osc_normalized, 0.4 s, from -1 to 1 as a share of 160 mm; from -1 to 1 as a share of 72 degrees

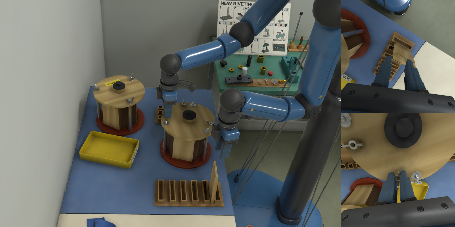R 540 137 192, 0 0 -100, -23 97 0, 13. L 328 339 217, 0 0 -100, -44 90 0, 30. Base. Camera 448 1275 1149, 5 -76 -64, -99 -11 5

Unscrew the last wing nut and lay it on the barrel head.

[0.003, -0.001, -0.035, 0.000, 0.001, -0.020, 0.36, 0.000, 0.000, 0.000, 0.000, 0.000, 0.000, 0.36, 0.000, 0.000, 0.000]
